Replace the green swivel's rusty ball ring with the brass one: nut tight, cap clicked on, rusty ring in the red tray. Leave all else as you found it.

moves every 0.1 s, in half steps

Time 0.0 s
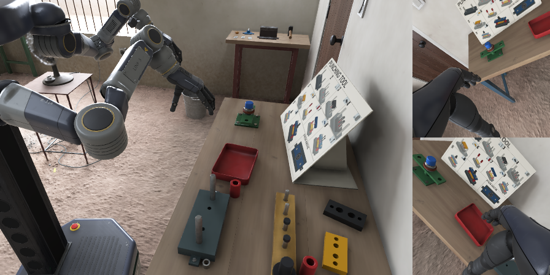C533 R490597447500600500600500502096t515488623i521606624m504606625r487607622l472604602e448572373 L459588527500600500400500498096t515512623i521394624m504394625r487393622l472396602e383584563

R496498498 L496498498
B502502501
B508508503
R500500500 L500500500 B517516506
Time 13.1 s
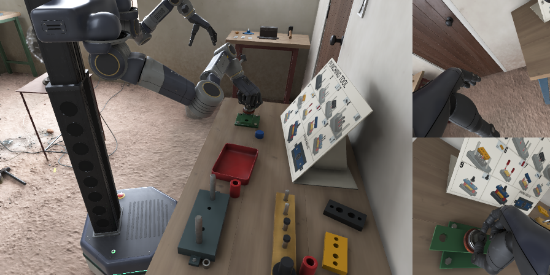C533 R545629511500600501585500448008t518530607i518562608m506544567r490540560l479539555e501591452 L496588598500600500401500484096t515512623i521394624m504394625r487393622l472396602e416584624

R501506498500420500500
R501506498499404502500m500500497r500501498l500501498
R501506498499398502500e484500406
R498504499500396500500
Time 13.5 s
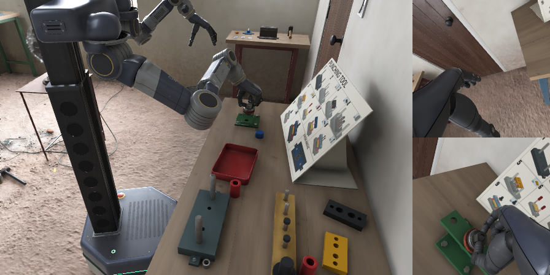C533 R546629511500600500599500516008t518530607i518562608m506544564r490541558l479540553e499591434 L496588598500600500401500484096t515512623i521394624m504394625r487393622l472396602e416584624

R498504499500398500500m500501499r499501498l500501499e482490427
R498504499500402500500e490476442
R498504499501408498500
R498504499501414498500t501520488m500501499r500502499l500501499e499484481
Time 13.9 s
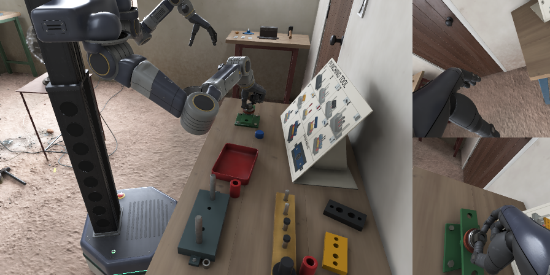C533 R546629511500600500570500572008t519530607i518562608m506545563r490542556l478541552e496587421 L496588598500600500401500484096t515512623i521394624m504394625r487393622l472396602e415584624

R498504499500416500500
R498502499500414500500
R496502498502412501500
R496502498502406501500
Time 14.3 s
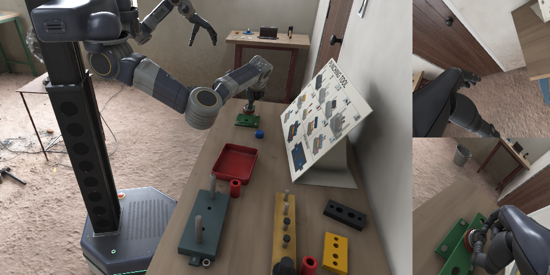C533 R546629512500600500504500600009t519530607i518562608m506545562r490543556l478542551e499586425 L496588599500600500401500484096t515512623i521394624m504394625r487393622l472396602e415584624

R496502498500400500500
R496502500500400500500e534460597
R496502498500404500500t500519490i505479487
R495502497503438499500
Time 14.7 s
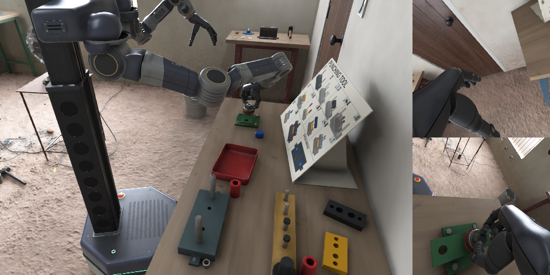C533 R546629512500600500438500579009t519530607i518562608m506545562r490543556l478542551e505578445 L496588599500600500401500484096t515512623i521394624m504394625r487393622l472396602e415584624

R496502495502476501500
R497502496500494500500t500518490
hold
Rt500515492i504483490
R497500496t500506497i501493497
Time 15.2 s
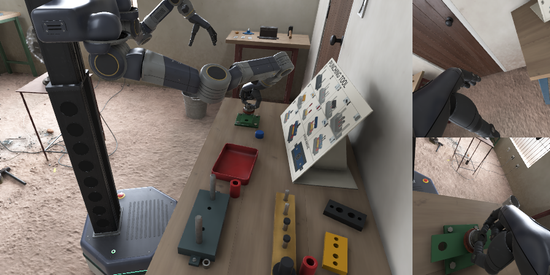C533 R546629512500600500435500576009t519530607i518562608m506545562r490543556l478542551e506577449 L496588598500600500401500484096t515512623i521394624m504394625r487393622l472396602e416584624

R497500496500504500500t500499500i500501500
R498500495500538500500t500498500i500502500
R498500495500576500500t500496500i500503500e481534408
R498498495500596500500t500495500i500504500
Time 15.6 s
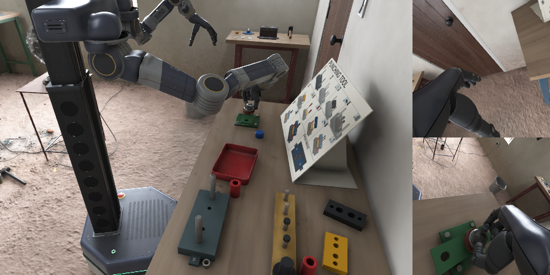C533 R546629512500600499468501595013t519527607i518565608m506545562r490543556l478542551e504581438 L496588598500600500401500484096t515512623i521394624m504394625r487393622l472396602e415584624

R498498495500600500500t499496500i499506500m500499505r500499502l500500502
R499498497503596499500t499498500i499505499m500499506r500498506l501498505e472516429
R498498499503590499500m500500506r500498504l501496505
R496498500502586501500i500500499m500500506r500497504l501498505e485508469
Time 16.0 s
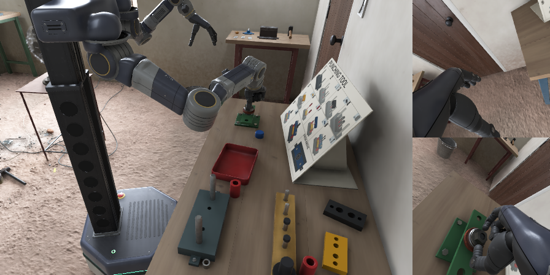C533 R546629511500600499537500593018t518524607i517571607m506545569r490541560l479539556e498585422 L496588598500600500401500484096t515512623i521394624m504394625r487393622l472396602e415584624

R496498498502584501500i500499500m500499505r500498503l500500503
R496498498500584500500m500499504r500499503l500500503
R497498496500588500500r500500502
R498500499500592500500r500500502
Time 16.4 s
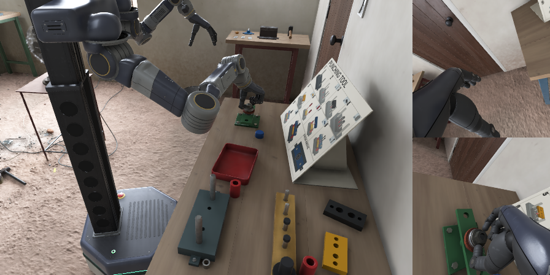C533 R546629511500600500586500551018t518524607i517570608m506543574r490539564l478539559e497587422 L496588598500600500401500484096t515512623i521394624m504394625r487393622l472396602e416584624

R498498499500596500500e519506562
R499498497500602500500t499501500r500501501
R499498497498604499500r500501501
R496500498497604501500e516498602
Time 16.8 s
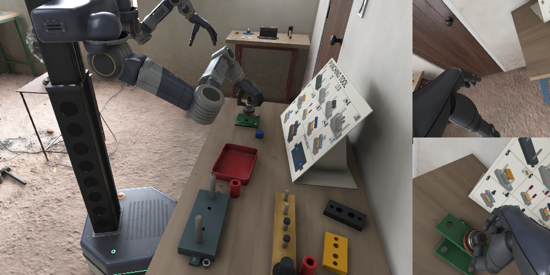C533 R546629511500600501597500478017t517525607i517570608m506543574r490540565l478539559e501589438 L496588598500600500401500484096t515512623i521394624m504394625r487393622l472396602e416584624

R495500497499604502500
R496498498500602500500t500501499i500498500
R494500499497572501500t501504499i501490500
R494502499497530501500t501504500i501495500
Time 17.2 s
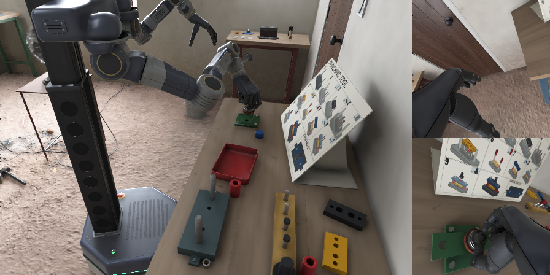C533 R545629511500600500567500426012t517527606i518564608m506543574r490540566l478539559e501589457 L496588599500600500401500484096t515512623i521394624m504394625r487393622l472396602e415584624

R497502496500504500500i501495500e503492504
R499500497500492500500t500502500i500501500
R499500497500462500500t500499500i500499500
R499500497500426500500t500507496i501491495m500500499r500500499l501500499
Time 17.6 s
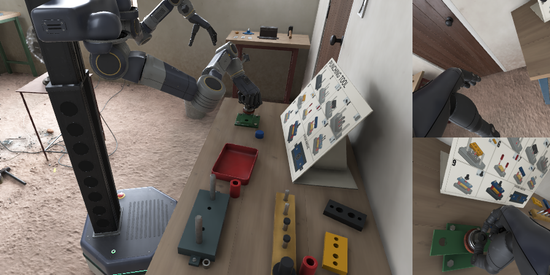C533 R545629511500600500575500434010t518528607i518564608m506543574r490540566l478539559e502588454 L496588598500600500401500484096t515512623i521394624m504394625r487393622l472396602e415584624

R500500496500404500500t501516492i503483490m500500497r500500497l501500497e498504406
R500500496500398500500t502521489i505480487
R499498497500400500500i504480488m500500497r500500497l501500497e487496405
R499498497500400500500t503522489i505479488m500500497r500500497l501501497
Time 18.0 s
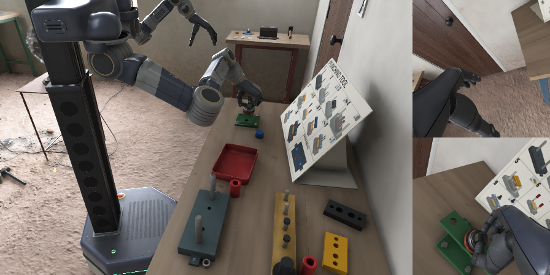C533 R546629511500600499599500512008t517530606i518563607m506544570r490540562l479539556e500588434 L496588598500600500401500484096t515512623i521394624m504394625r487393622l472396602e415584624

R499500497502400501500i505478487m500500497e481492424
R499500497502402501500m500500497r500500497l500500498e485482438
R499500497500406500500t503520489i504479488m500500497l500500498e493474458
R499500497500414500500m500500497r500501497
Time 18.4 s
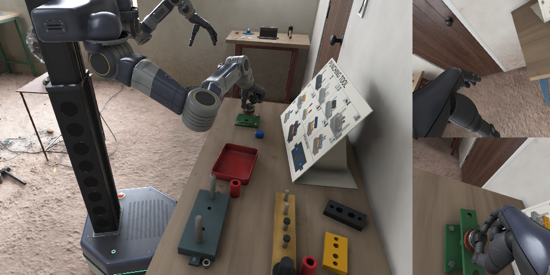C533 R546629511500600499566501575008t517530607i518563608m506544566r491540559l479540553e497584421 L496588598500600500401500484096t515512623i521394624m504394625r487393622l472396602e415584624

R498500499502418501500t503519489i504480488m500500497l500501498
R498500499502420501500t503518490i503481489m500501498
R498500499502420501500m500501498r499501499l500501499
R498500499500412500500t503517491i503482490l500501499
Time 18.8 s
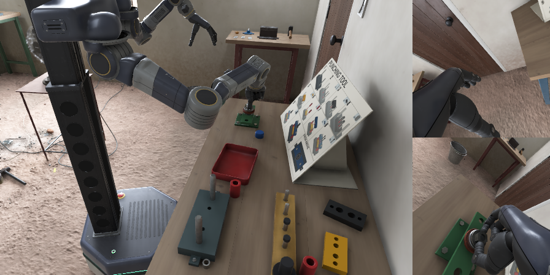C533 R546629512500600500510500599009t517530607i518563608m506545563r490541557l479541551e499584423 L496588598500600500401500484096t515512623i521394624m504394625r487393622l472396602e415584624

R498502499500404500500r499501499e529482572
R498502499500400500500r500502499
R496502498500402500500t503516491i502483490
R496500498499424502500
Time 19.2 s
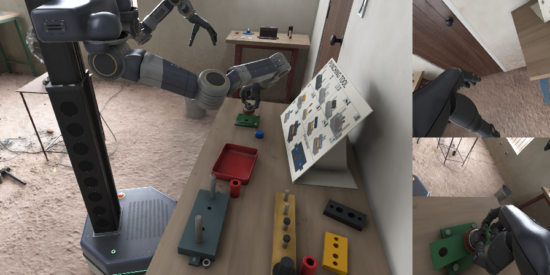C533 R546629512501600500448500585008t517530607i520562608m506545563r490543556l478541551e505579442 L496588599500600500401500484096t515512623i521394624m504394625r487393622l472396602e415584624

R497500496499464502500t503515492
hold
hold
R496500495500500500500t504515492
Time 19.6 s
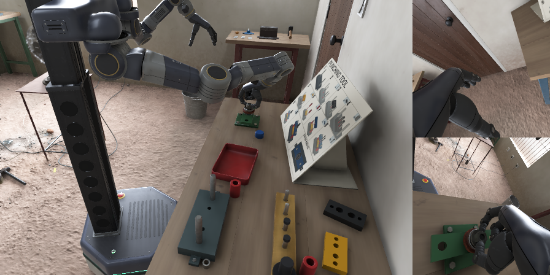C533 R546629512500600500435500576007t516531606i523562608m506545563r490543556l478541551e506577448 L496588598500600500401500484096t515512623i521394624m504394625r487393622l472396602e415584624

Rt502508496i498490495
R496498495t500499500i500499500
R497498496500522500500t500498500i501501500
R498498495500560500500t500497501i501503500e490518425
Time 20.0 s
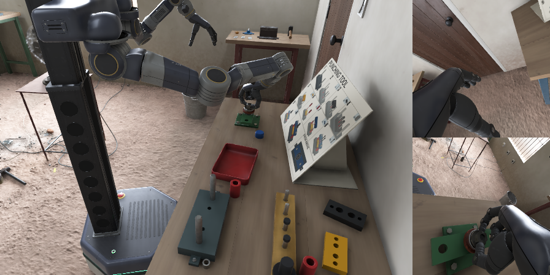C533 R546629512500600500445500583010t516529607i523563608m506545563r490543556l478541551e505578446 L496588599500600500401500484096t515512623i521394624m504394625r487393622l472396602e415584624

R498498495500588500500t500496501i500504500
R498498495500598500500t500495500i499506500m500499503r500499502l500499501
R499498497500596500500t501497499i497505499m500499506r500497503l500498505
R498498499503590499500i497502500m500500506r500498506e479504441
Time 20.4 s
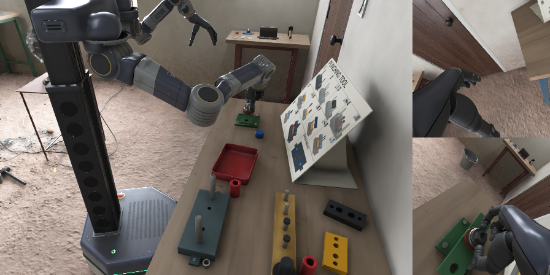C533 R546629511500600499513501599017t516525607i521570608m506543567r490541558l478540554e500583426 L496588598500600500401500484096t515512623i521394624m504394625r487393622l472396602e415584624

R496498500503584499500i497500500m500500506r500499504e482502457
R496498498502582501500i498499500m500500505l501500502
R496498498502582501500i498500500m500500504r500500502l501500502
R499498497500582500500
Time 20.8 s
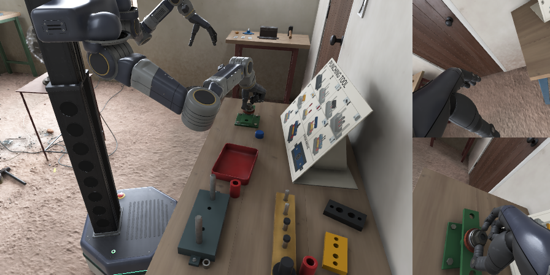C533 R546629511500600500563500578017t517525606i518569608m506544573r490540562l479539556e497583419 L496588598500600500401500484096t515512623i521394624m504394625r487393622l472396602e415584624

R499498497500584500500i499500500r500500502l500500502
R496500498500588500500m500500501r500500502l500500502
R496500498500594500500r500500502
R498500499500600500500r500500502e522504582
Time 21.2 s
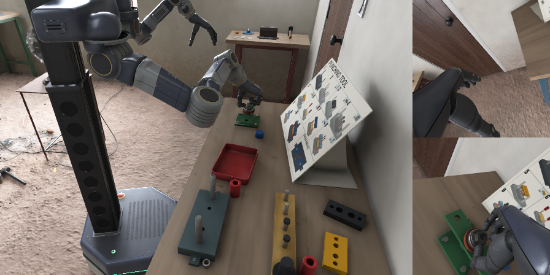C533 R546629511500600501597500523017t517525606i517569608m506544574r490540565l478539559e500586428 L496588598500600500401500484096t515512623i521394624m504394625r487393622l472396602e415584624

R499498497500602500500
R497498496497600501500
R495500497497600501500e508500604
R494500499499588502500t501505500i501495500
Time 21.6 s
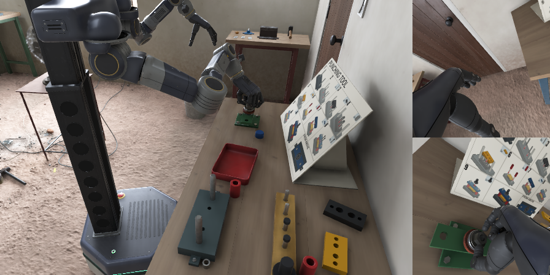C533 R545629511501600501582500443017t517525606i517569608m506544574r490540566l478539559e503586448 L496588599500600500401500484096t515512623i521394624m504394625r487393622l472396602e415584624

R496500498499550502500
R497502496i501495500
R497500496500498500500t500502500i500495500
R499500497500482500500t500498499i500498499
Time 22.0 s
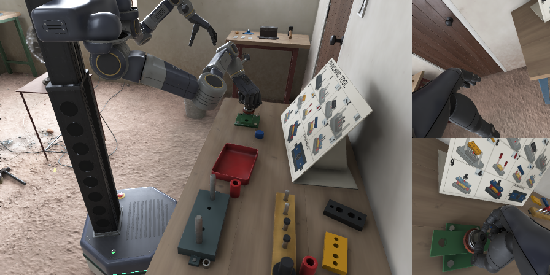C533 R545629511500600500575500434010t518529607i518563608m506544574r490540566l478539559e503586454 L496588598500600500401500484096t515512623i521394624m504394625r487393622l472396602e416584624

R501500498500446500500t500507496i501491495m500500498r500500498l501500499e503496447
R499500497500414500500t501516492i503484490m500500497r500500497l501500497
R499498497500402500500t502521490i504481488m500500497r500500497e494496404
R499498497500402500500m500500497r500500497l501500497
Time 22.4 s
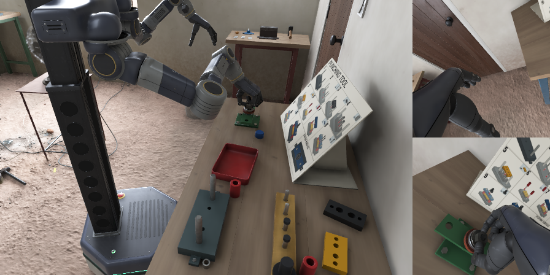C533 R546629511500600500600500491008t518530606i518562608m506544571r490540563l479539556e502586439 L496588598500600500401500484096t515512623i521394624m504394625r487393622l472396602e416584624

R499500497500402500500t503522489i505478487m500500497r500500497e482494411
R499500497500402500500t502521489m500500497r500500497l500500498
R499500497500408500500i504479487m500500497r500500497l500500498e483490439
R499500497502414501500t502520489i504480487m500500497l500500498e490476454
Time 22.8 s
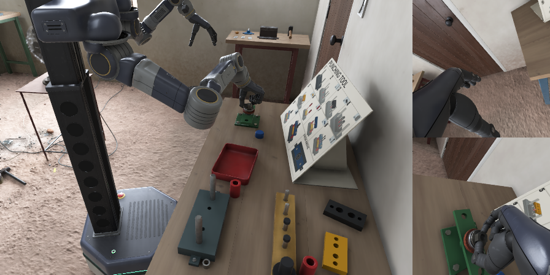C533 R546629511500600499581501558008t517530607i518563608m506544567r490540559l479539554e499584423 L496588599500600500401500484096t515512623i521394624m504394625r487393622l472396602e415584624

R499500497502416501500t502518490i504481488m500500497r500501497l500501498
R498500499503420499500i503481489m500500497
R498500499503420499500t502517491i503482489l500501499
R498500499500420500500t502516491m500501498r499501499l500501499
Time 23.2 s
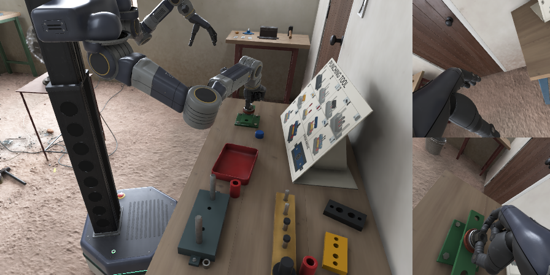C533 R546629512500600500532500595008t518530607i518563608m506544564r491541557l479541552e498582420 L496588598500600500401500484096t515512623i521394624m504394625r487393622l472396602e415584624

R498500499500418500500i503482490
R498500499500410500500r499501499l500501499e525492563
R498500499500404500500
R496500498499404502500t501515492i502483490r500502499
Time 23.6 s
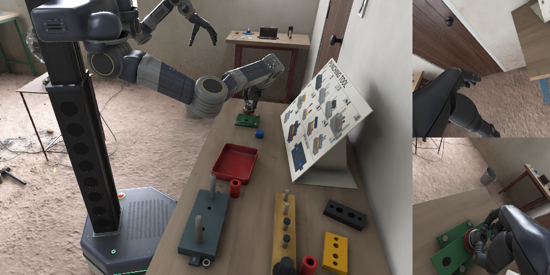C533 R546629512501600500465501594008t517531606i520563608m506545563r490542556l478542551e503581433 L496588599500600500401500484096t515512623i521394624m504394625r487393622l472396602e415584624

R496500498500410500500
R496500498500440500500r500501500
Rt503514493
R496500495500496500500
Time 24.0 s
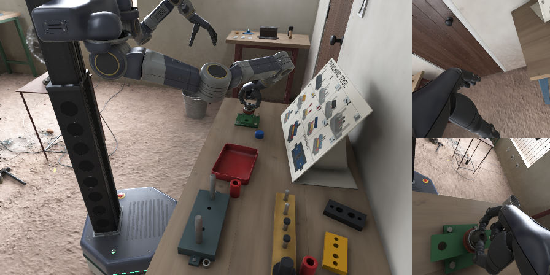C533 R546629512500600500435500576008t517531606i523562608m506545563r490543556l478542551e506576448 L496588599500600500401500484096t515512623i521394624m504394625r487393622l472396602e415584624

hold
hold
R496498495t503511495i498485491
R496498495500508500500t501504498i498494497
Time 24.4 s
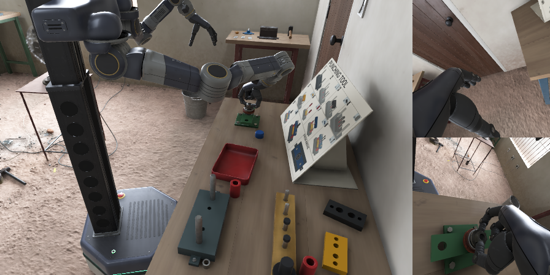C533 R546629512500600500435500576008t516531607i524562608m506545563r490543556l478542551e506576449 L496588599500600500401500484096t515512623i521394624m504394625r487393622l472396602e415584624

R497498494500540500500t500499500i500501500e495512445
R498498495498576499500t500498500i500502500
R498498495500594500500t500496501i501503500
R497498496503598499500t500495501i501504500e471522410
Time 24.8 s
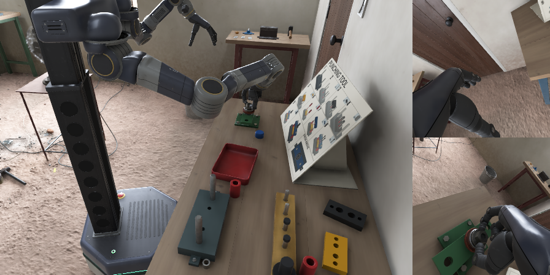C533 R546629511500600499486501599012t516528607i524565609m506545563r490543556l478542551e503581432 L496588598500600500401500484096t515512623i521394624m504394625r487393622l472396602e415584624

R498498499503592499500t501495500i498506499m500499505r500500503l500499501
R498498499501586498500t501498499i496505499m500499506r500497506l501498505
R498498499501582498500i495502499m500500506r500499504l500499504
R496498498502580501500m500500506r500498505l500499503
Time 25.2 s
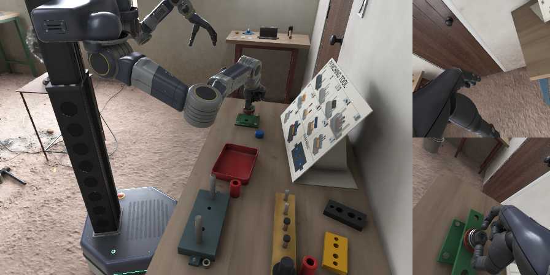C533 R546629511500600499548500588017t517525606i519570608m506544569r490541561l478540555e498581420 L496588598500600500401500484096t515512623i521394624m504394625r487393622l472396602e415584624

R497498496502580501500i497499500m500500505r500499505l501498503
R497498496500582500500r500498503l501498503
R496498498500584500500m500500502r500500502
R498500499500590500500l500500501
